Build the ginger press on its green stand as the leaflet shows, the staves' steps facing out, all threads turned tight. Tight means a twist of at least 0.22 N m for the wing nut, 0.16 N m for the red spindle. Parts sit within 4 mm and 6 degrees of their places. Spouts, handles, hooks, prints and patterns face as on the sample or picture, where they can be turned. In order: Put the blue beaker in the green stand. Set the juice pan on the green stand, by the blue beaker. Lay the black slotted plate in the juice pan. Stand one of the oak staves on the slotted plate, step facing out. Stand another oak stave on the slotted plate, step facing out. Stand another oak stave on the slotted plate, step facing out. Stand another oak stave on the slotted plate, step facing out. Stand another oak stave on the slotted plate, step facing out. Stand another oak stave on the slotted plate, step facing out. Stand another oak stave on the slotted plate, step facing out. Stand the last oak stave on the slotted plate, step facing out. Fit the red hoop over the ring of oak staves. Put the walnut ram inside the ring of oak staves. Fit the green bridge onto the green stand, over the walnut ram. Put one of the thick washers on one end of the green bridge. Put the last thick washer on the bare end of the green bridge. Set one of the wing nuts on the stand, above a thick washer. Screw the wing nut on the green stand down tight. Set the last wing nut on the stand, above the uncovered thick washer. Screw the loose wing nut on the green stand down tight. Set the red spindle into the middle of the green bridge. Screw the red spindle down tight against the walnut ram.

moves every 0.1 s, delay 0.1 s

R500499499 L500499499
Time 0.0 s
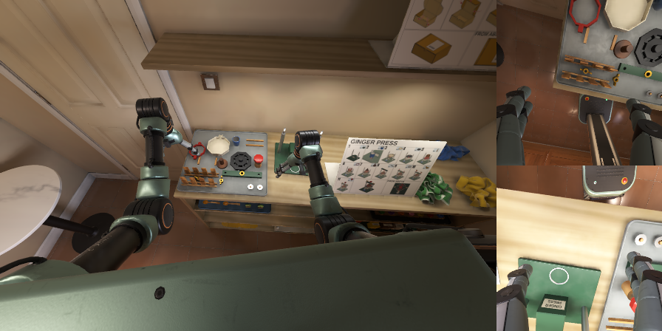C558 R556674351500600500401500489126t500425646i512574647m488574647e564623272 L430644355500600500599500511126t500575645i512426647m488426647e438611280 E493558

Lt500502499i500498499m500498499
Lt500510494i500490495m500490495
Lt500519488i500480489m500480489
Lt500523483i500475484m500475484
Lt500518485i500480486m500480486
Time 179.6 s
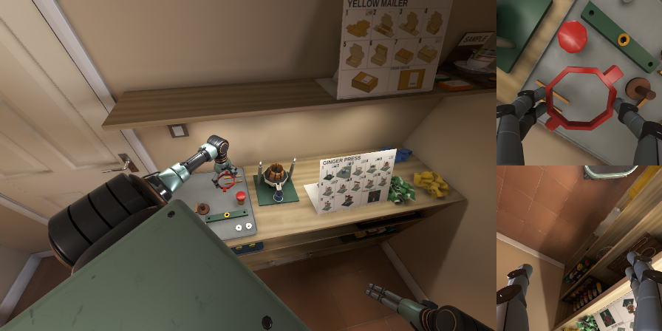C548 R615665254517597519425500566126t500425646i512574647m488574647e560630182 L474675384505600498429502430089t500555646i512449647m488449647e430609318 E541548

B542450538
B545448540
B545448541
B545448540
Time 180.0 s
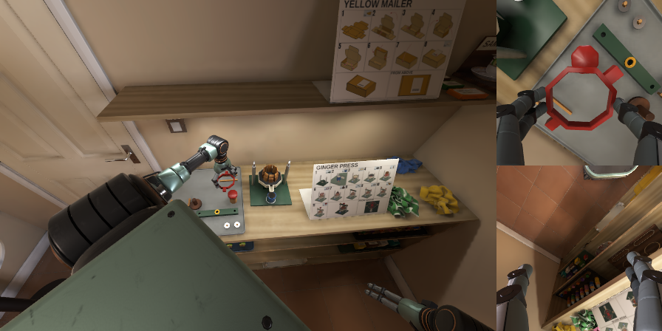C548 R614666254517597519425500566126t500425646i512574647m488574647e558630182 L473675384504600498429502430089t500555646i512449647m488449647e428609318 E541548

B542450538
B539454535
B535459532
B529466527
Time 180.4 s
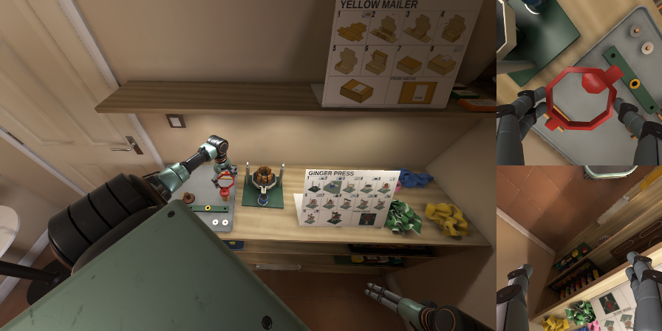C548 R614666254517597519425500566126t500425646i512574647m488574647e557630182 L472675384504600498429502430089t500555646i512449647m488449647e426609318 E541548

B522473521
B515481514
B508490507
hold
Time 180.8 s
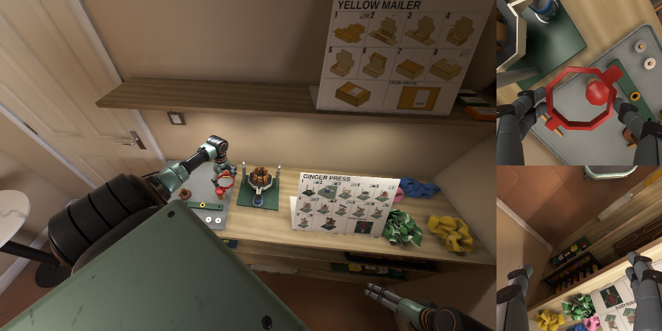C548 R613666254516597519425500566126t500425646i512574647m488574647e556630181 L471675383504600498429502430089t500555646i512449647m488449647e425608317 E541548

hold
hold
hold
hold
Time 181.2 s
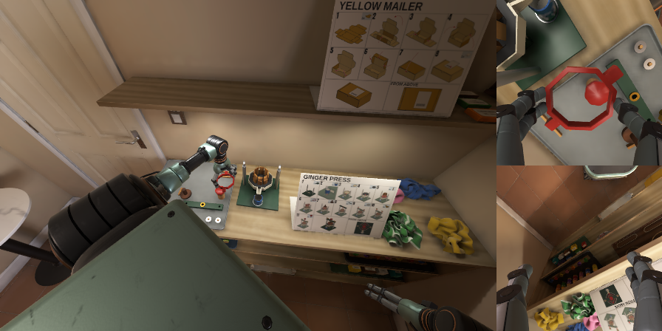C548 R614665254517597519425500566126t500425646i512574647m488574647e558630181 L472675383504600498429502430089t500555646i512449647m488449647e428608317 E541548

hold
hold
hold
hold
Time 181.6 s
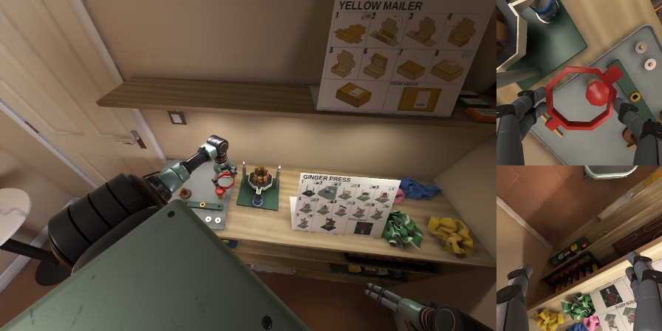C548 R614666254517597519425500566126t500425646i512574647m488574647e557630182 L472675384504600498429502430089t500555646i512449647m488449647e427609317 E541548

L500492496
L504485494
L513478489
L523475485500501500500
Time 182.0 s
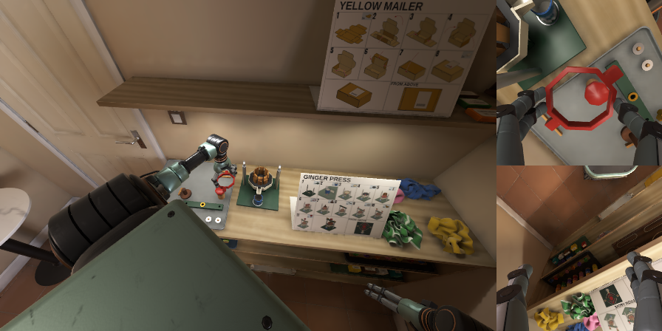C548 R614666254517597519425500566126t500425646i512574647m488574647e558630182 L473672383504600498429502430089t500555646i512449647m488449647e426608317 E541548

L535474482
L544477482500502500500
L549481488500503501500
L552483496501504501500
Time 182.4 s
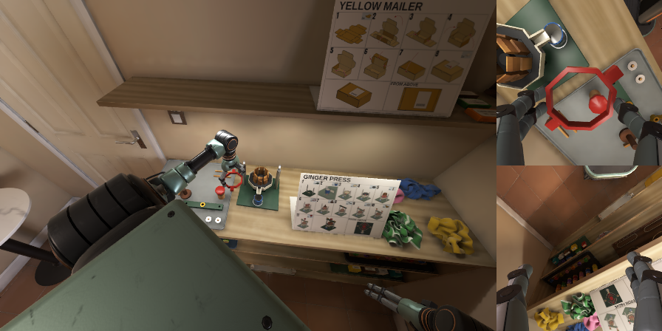C548 R614666254517597519425500566126t500425646i512574647m488574647e558630182 L486663377504600498427502431089t500555646i512449647m488449647e432611317 E541548

L550487509502506501500
L548491519502507501500
L542498529501507501500
L537504534501505501500
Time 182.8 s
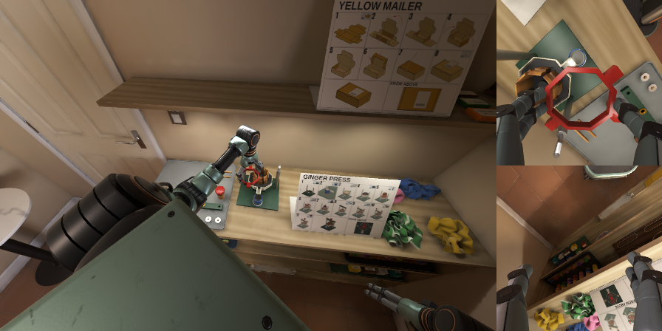C548 R614666254517597519425500566126t500425646i512574647m488574647e557630182 L506658380503600500422502437089t500555646i512449647m488449647e457617319 E541548

L527512532502503501500
L517518525502502500500
L507519516501501500500
L501515508
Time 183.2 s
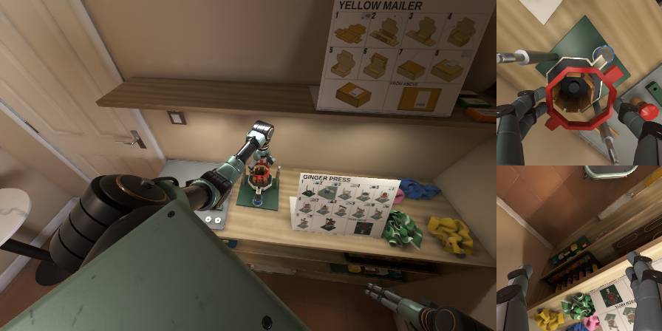C548 R614666254517597519425500566126t500425646i512574647m488574647e557630181 L519662392501600500419501442089t500555646i512449647m488449647e475610325 E541548

L499508503
hold
hold
hold
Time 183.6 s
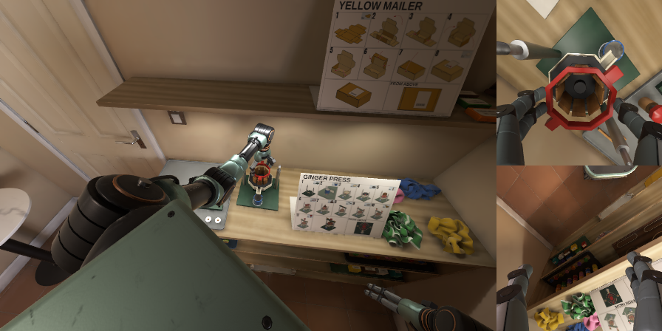C548 R614666254517597519425500566126t500425646i512574647m488574647e557630181 L520667395501600501419501442089t500555646i512449647m488449647e477608326 E541548

L499500499
L499502499
L499504499
L499505499501500500500
L500505499
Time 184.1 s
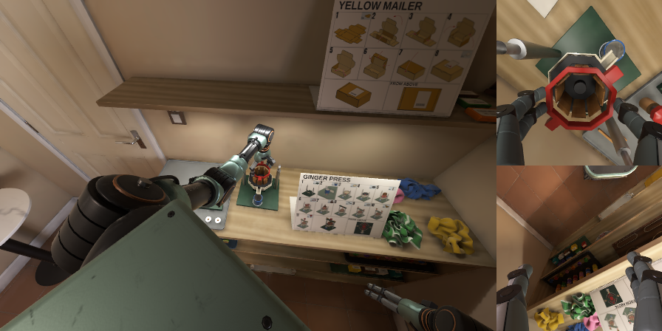C548 R614666254517597519425500566126t500425646i512574647m488574647e557630181 L519668395501600501419501442089t500555646i512449647m488449647e477609326 E541548

L500505498
L500504498
L499504499
L499504499
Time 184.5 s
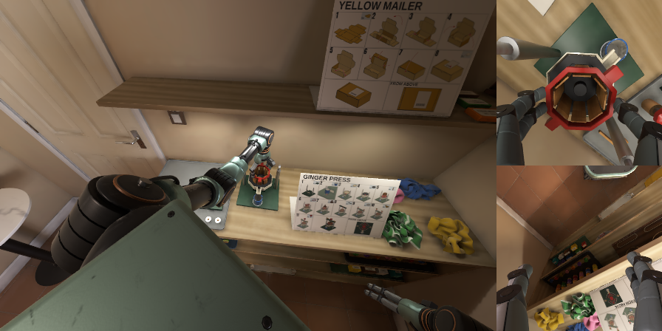C548 R614666254517597519425500566126t500425646i512574647m488574647e557630181 L519671395501600502419502442089t500555646i512449647m488449647e477609326 E541548

L500504499
L500505498
L499505499
L499504499
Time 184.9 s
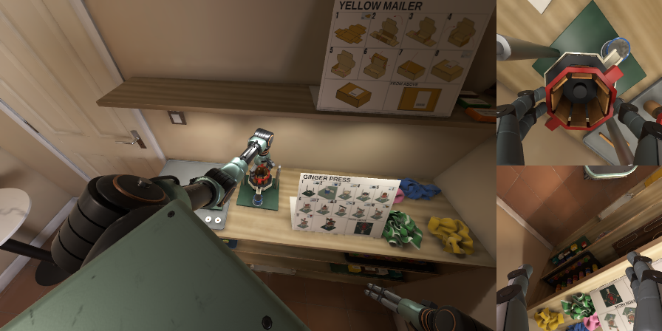C548 R614666254517597519425500566126t500425646i512574647m488574647e557630181 L519673395501600502419502442089t500555646i512449647m488449647e478609325 E541548

L500504499
L500503498
hold
hold
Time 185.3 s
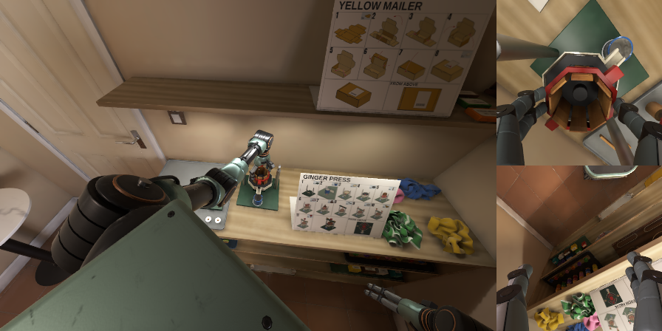C548 R614666254517597519425500566126t500425646i512574647m488574647e557630181 L519675395501600502419502442089t500555646i512449647m488449647e478609326 E541548

L499500499
Lt500486500i500509500m500510500
Lt500494500i500504500m500505500
Lt500501500i500499500m500499500
Lt500502500i500498500m500498500
Lt500503500i500497500m500497500
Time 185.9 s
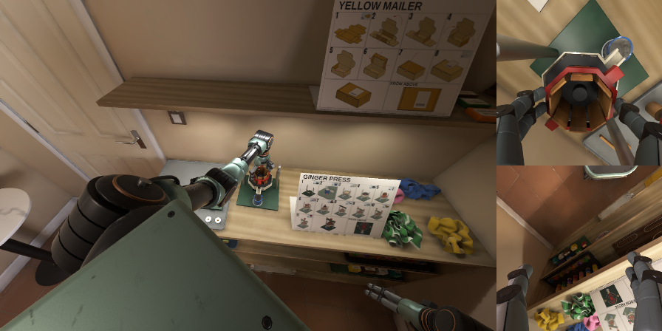C548 R614666254517597519425500566126t500425646i512574647m488574647e557630182 L519675395501600501419502442091t500556645i512448647m488448647e478609326 E541548

Lt500504500i500496500m500496500
Lt500505500i500494500m500493500
hold
Lt500502500i500496500
